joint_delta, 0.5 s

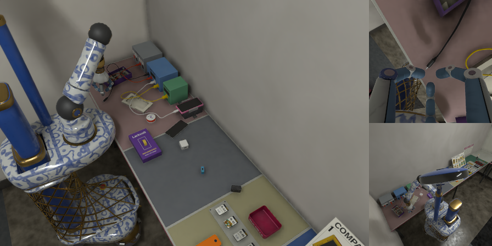R joints -19 42 45 118 -42 42 142, 274 321 60, -6 -4 -100, 63 -78 -1, 25, tips 0 -20 132, 18 10 132, -18 10 132. Torso joints 551. Base. Camera 26 -1039 1180, 35 59 -73, 86 -51 0

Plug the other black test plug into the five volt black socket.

R477541460476472478502501t500500500i501500500m499500500
